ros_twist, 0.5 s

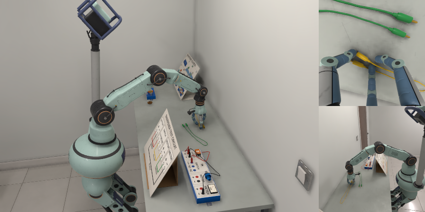R 593 185 17, 0 0 -100, 6 100 0, 40, tips 0 -50 148, 15 8 146, -15 8 147. Base. Camera 150 -1453 1054, 9 88 -47, 99 -13 -4

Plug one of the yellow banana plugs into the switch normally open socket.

twist: {linear: {x: -0.001, y: 0.001, z: -0.002}, angular: {x: 0.00, y: 0.00, z: 0.00}}
gripper: {position: 0.042}
thumb: {thumb_x: 0.000, thumb_y: -0.010, thumb_z: -0.006}
index: {index_x: 0.000, index_y: 0.000, index_z: 0.000}
middle: {middle_x: 0.000, middle_y: 0.000, middle_z: 0.000}
cmd_vel: {linear: {x: 0.000, y: 0.000}, angular: {z: 0.000}}
